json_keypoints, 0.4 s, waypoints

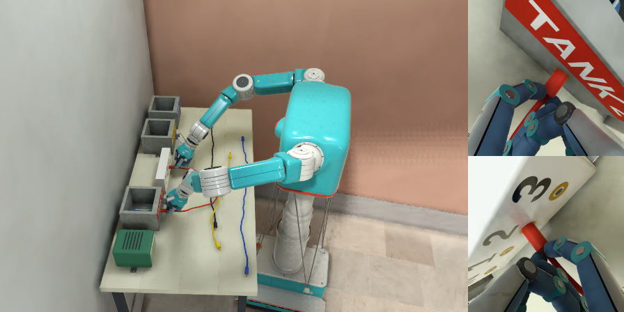R 591 52 52, 45 31 -83, -87 -7 -50, 0, tips 0 24 80, 7 0 122, 0 -6 96, -8 0 122. L 538 311 51, 51 12 -85, 83 18 52, 0, tips 0 -23 80, 9 0 123, 0 6 96, -8 0 122. Base. Camera 59 1332 1373, 15 -72 -67, -97 -23 3
{"right": {"points": [536.9, 14.4, 151.8, 599.9, 52.7, 56.7, 582.6, 51.4, 46.8], "thumb": [0.0, 23.6, 79.8], "index": [7.1, 0.0, 121.9], "middle": [0.0, -5.7, 96.0], "ring": [-7.6, 0.0, 122.0]}, "left": {"points": [477.6, 297.0, 153.8, 546.8, 312.6, 56.5, 530.1, 309.0, 46.1], "thumb": [0.0, -23.2, 79.7], "index": [9.0, 0.0, 122.7], "middle": [0.0, 5.9, 96.1], "ring": [-8.1, 0.0, 122.5]}, "base": [0.0, 0.0, 0.000]}

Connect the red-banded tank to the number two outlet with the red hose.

{"right": {"points": [546.6, 12.5, 150.7, 611.8, 50.5, 56.9, 594.7, 49.4, 46.7], "thumb": [0.0, 23.7, 85.3], "index": [-4.4, 0.0, 115.3], "middle": [0.0, -13.8, 83.5], "ring": [5.7, 0.0, 114.3]}, "left": {"points": [485.2, 298.6, 153.6, 555.4, 314.8, 57.1, 538.9, 311.1, 46.5], "thumb": [0.0, -23.2, 85.0], "index": [-5.8, 0.0, 114.8], "middle": [0.0, 13.8, 82.9], "ring": [7.5, 0.0, 113.1]}, "base": [-0.1, 0.0, 0.000]}
